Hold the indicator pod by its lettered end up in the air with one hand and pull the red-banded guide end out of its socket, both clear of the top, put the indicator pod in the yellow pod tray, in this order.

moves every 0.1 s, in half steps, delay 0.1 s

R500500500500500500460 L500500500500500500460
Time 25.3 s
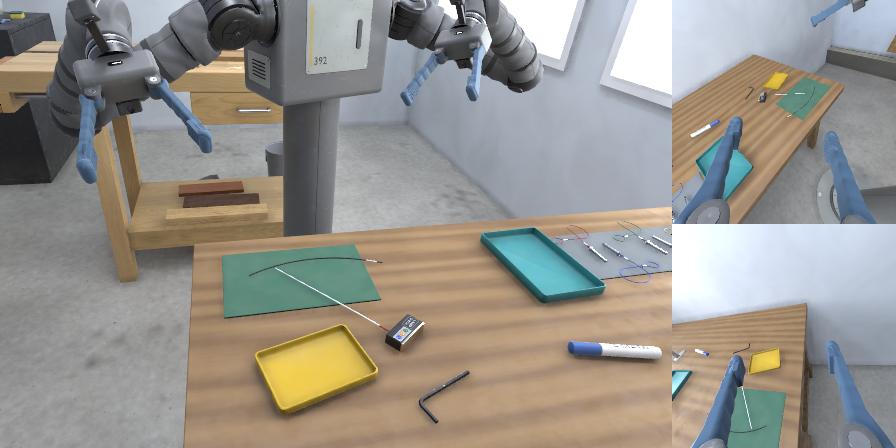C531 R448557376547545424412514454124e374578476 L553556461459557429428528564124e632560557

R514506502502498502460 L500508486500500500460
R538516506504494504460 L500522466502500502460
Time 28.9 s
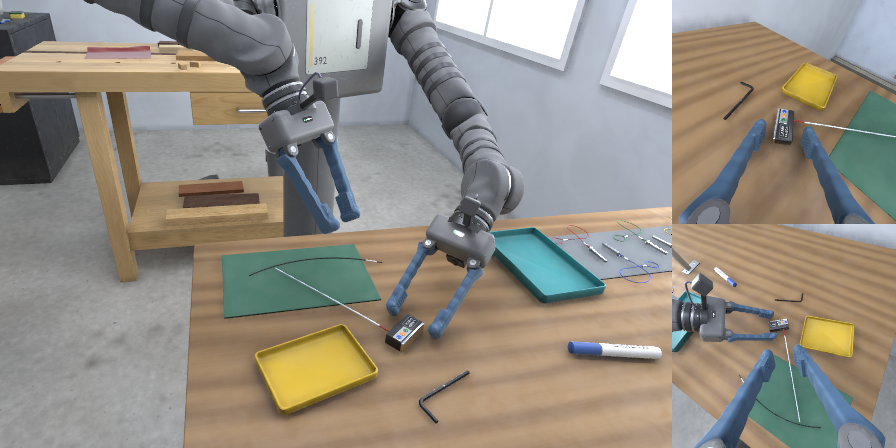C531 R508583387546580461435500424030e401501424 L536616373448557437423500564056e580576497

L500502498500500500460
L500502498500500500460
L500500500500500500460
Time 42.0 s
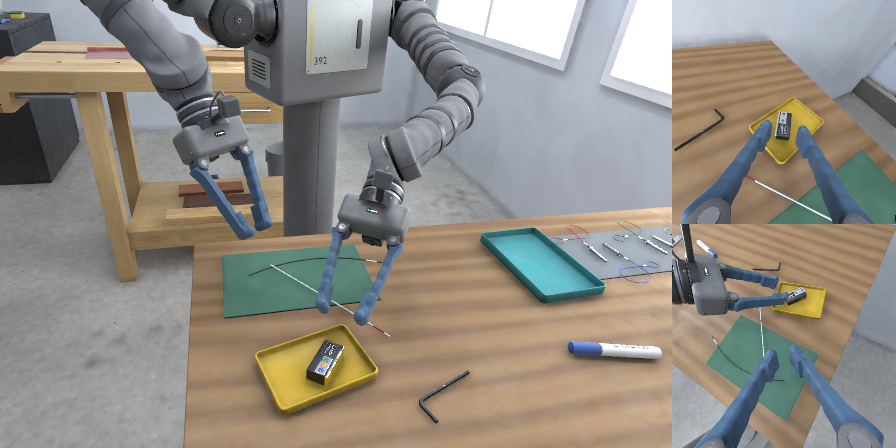C531 R477592392546581462436500423018e392482443 L510602366469557424407500538038e575556485

L525442561
L520456551
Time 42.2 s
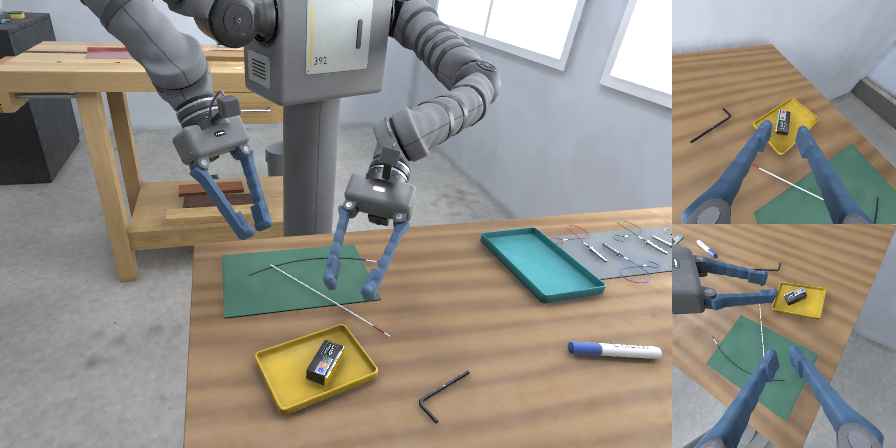C531 R477592392546581462436500423018e391482443 L512597371469557424407500538038e582554487

L516468538
L509482523
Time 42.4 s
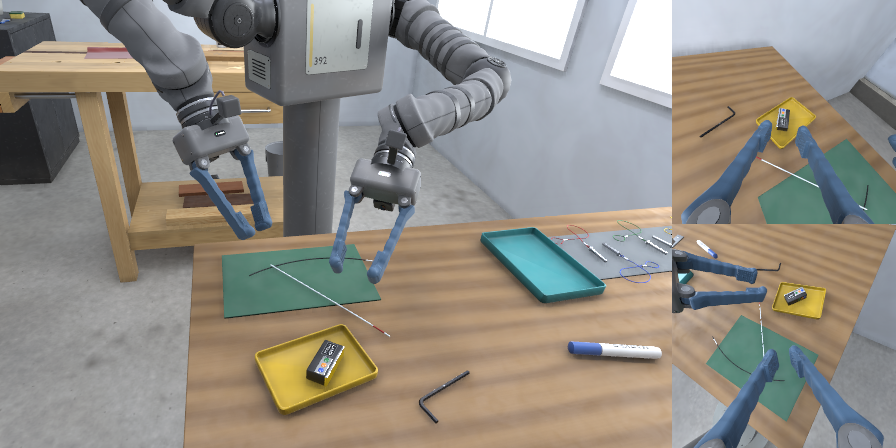C531 R477592392546581462436500423018e391482443 L514594375469557424407500538038e586553489

L505490513
hold
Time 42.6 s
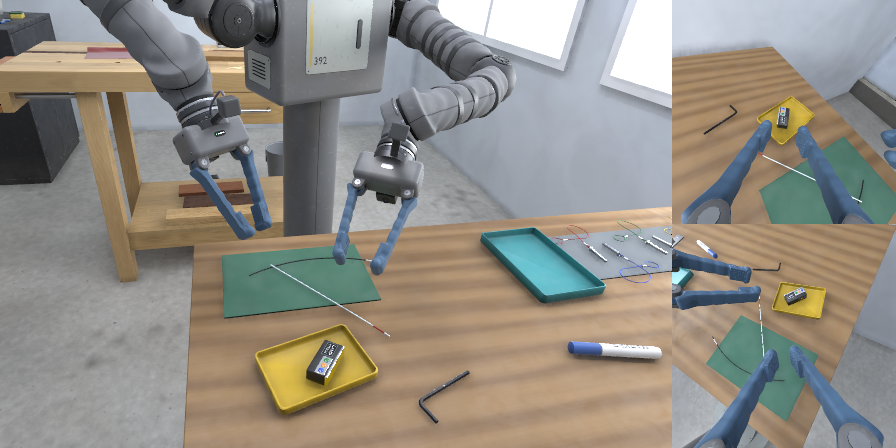C531 R477592392546581462436500423018e392482443 L514593376469557424408500538038e588552490

hold
L500500500
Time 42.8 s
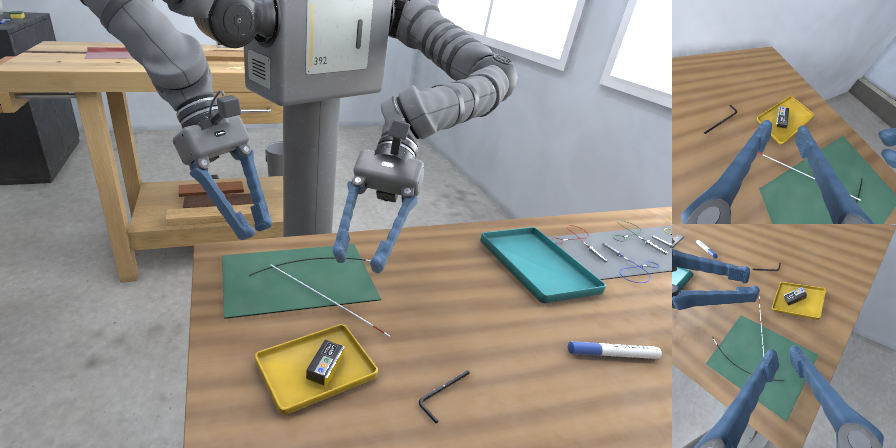C531 R477592392546581462436500423018e392482443 L514592376469557424408500538038e588552490

hold
hold
